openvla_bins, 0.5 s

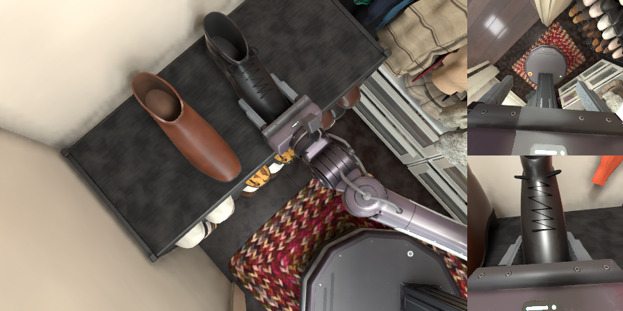R 51 -124 961, -63 -69 34, 76 -65 8, 67. L 196 413 697, 1 12 99, 7 -99 12, 110. Camera 1912, -1 -12 -99

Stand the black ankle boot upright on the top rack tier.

127 127 127 127 129 128 249 128 128 128 128 128 128 255
